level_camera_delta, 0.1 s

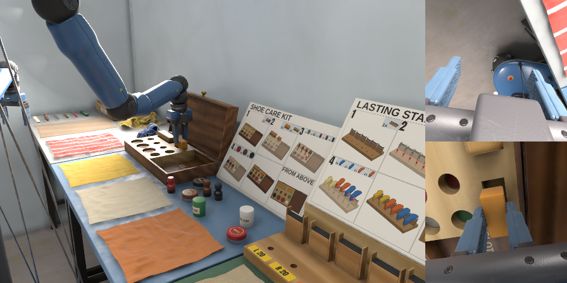R -133 460 1437, 1 100 0, 85 0 53, 29. L -845 409 1535, 0 100 0, 98 0 -21, 94. Base. Camera 548, 0 31 95, 100 0 0

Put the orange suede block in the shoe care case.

R498505505500501500497 L500500500 B500500500
